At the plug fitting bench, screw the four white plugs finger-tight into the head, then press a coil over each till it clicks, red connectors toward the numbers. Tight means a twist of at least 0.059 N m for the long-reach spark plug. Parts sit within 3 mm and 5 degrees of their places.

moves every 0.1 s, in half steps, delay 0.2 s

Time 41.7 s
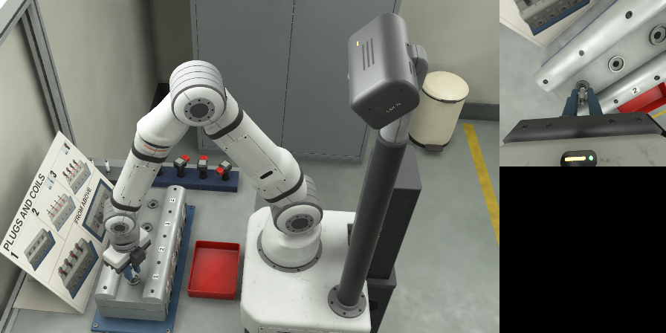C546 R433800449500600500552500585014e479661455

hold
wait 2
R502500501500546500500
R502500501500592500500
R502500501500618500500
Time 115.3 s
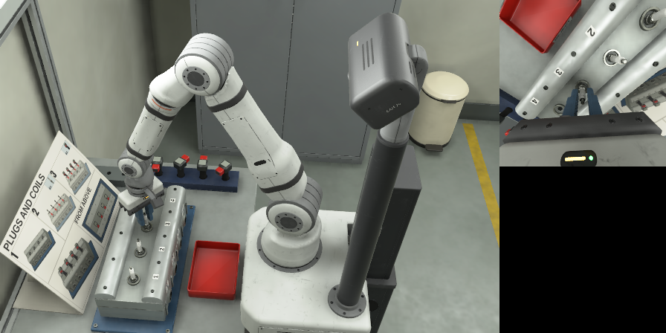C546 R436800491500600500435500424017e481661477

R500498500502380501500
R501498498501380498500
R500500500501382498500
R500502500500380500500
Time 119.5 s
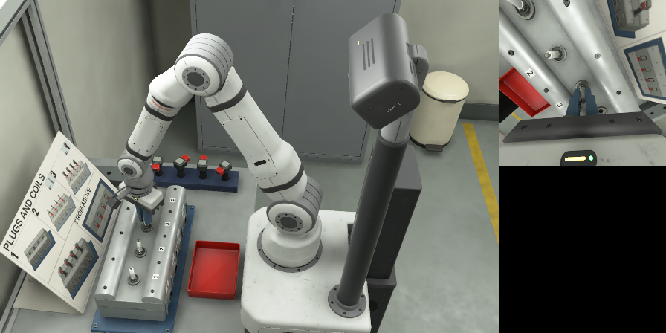C546 R436800491501600500422500563009e480661477

R498500499499612502514
R498500499500574500508
R498500499500522500500
R500500500502458501500
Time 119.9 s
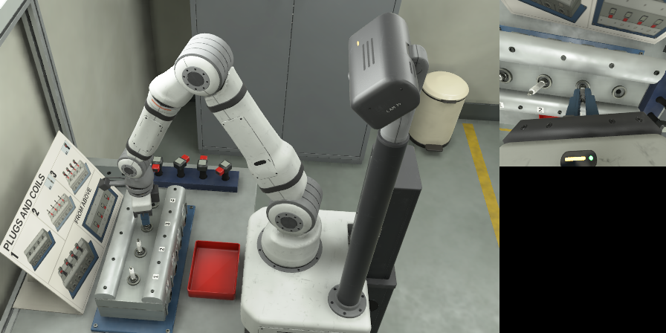C546 R436800491501600500500500600009e480661477

R502500501501410503500
R500500500500386500500
R500500500500380500500
R500500500500380500500
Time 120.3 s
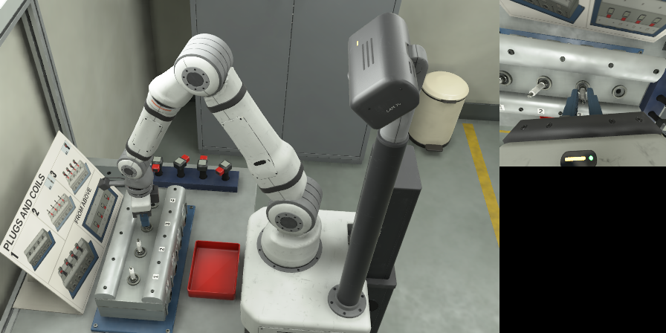C546 R436800491500600500476500597017e480661477

R502500501500380500500
R500500500500382500500
R500500500500382500500
R500500500501380498500
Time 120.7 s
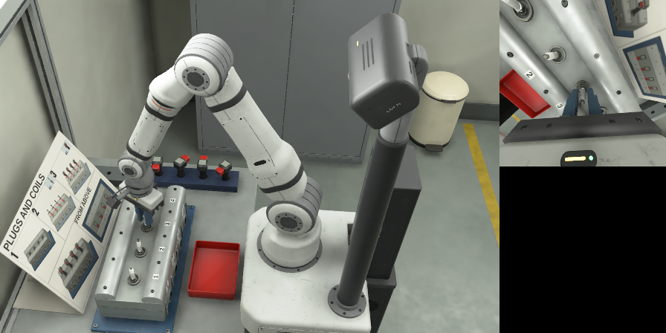C546 R436800491500600500412500547017e481661477

R500498500501380498500
R500500500500380500500
R500500500500382500500
R500500500500382500500
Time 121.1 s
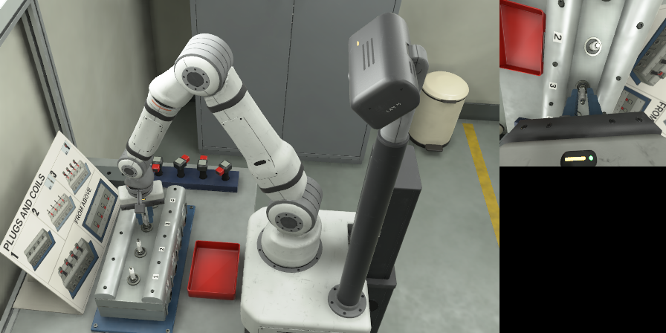C546 R436800491500600500406500467017e480661477

R500498500500380500500
R500500500500380500500
R500500500502380501500
R501500498502380501500
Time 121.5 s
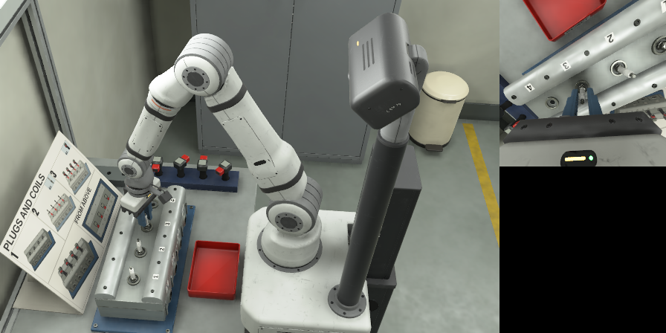C546 R436800491500600500461500408017e480661478

R501498498501380498500
R500500500501382498500
R499500502500382500500
R500500500500382500500
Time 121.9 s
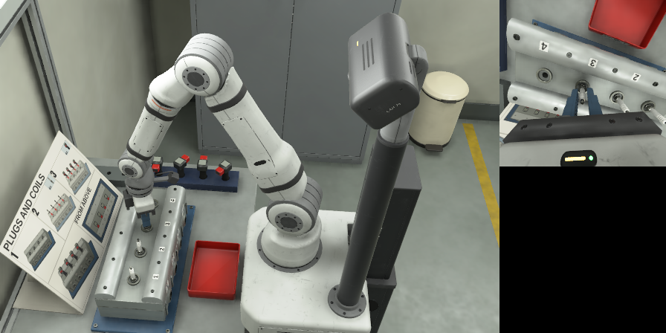C546 R436800490500600500542500409017e481661477

R502498501500380500500
R500500500502380501500
R500500500502380501500
R500500500500380500500
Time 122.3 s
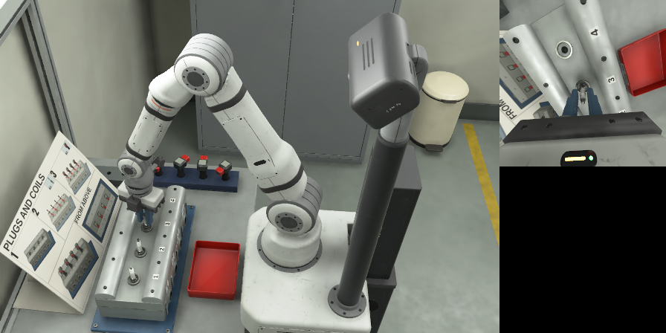C546 R436800491500600500595500470017e480661477

R500500500500388500483
R500500500500426500500
R500500500500468500500
hold
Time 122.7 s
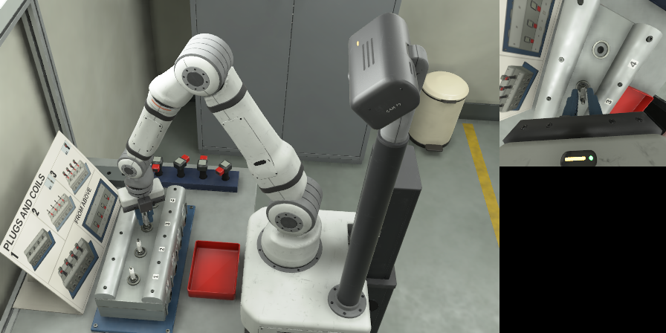C546 R436800491500600500587500549013e480661478

hold
hold
hold
R500500500500546500500
R500500500500592500500
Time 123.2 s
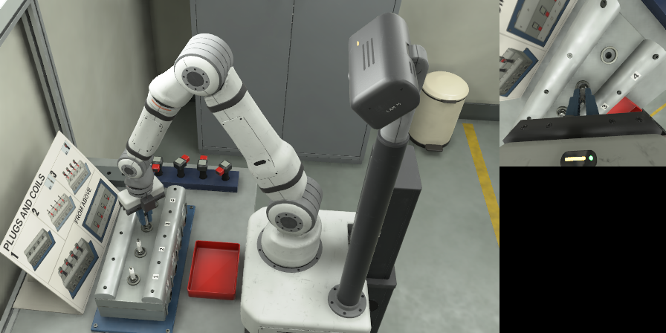C546 R436800491500600500579500561009e480661478

R500500500500618500500
R500500500500620500500
R500500500500620500500
R500500500499620502500
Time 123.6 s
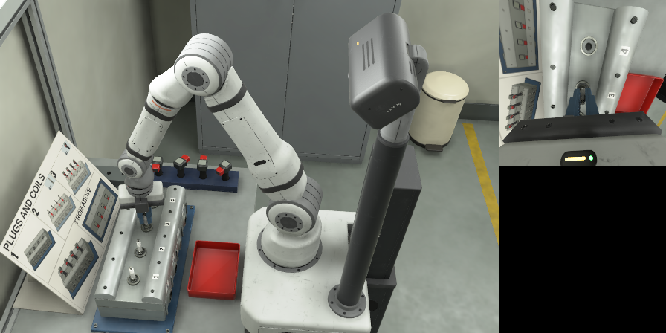C546 R436800491500600500600500504009e480661478

R498500499499620502500
R498500499500620500500
R498500499499620502500
R498500499499620502500
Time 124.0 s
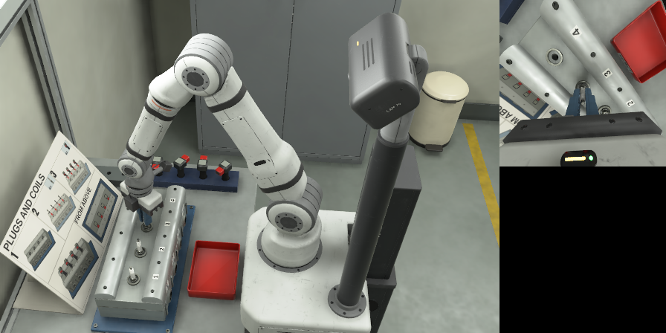C546 R436800491500600500570500429009e480661478

R498500499499620502500
R498500499499618502500
R498500499499620502500
R498500499500620500500
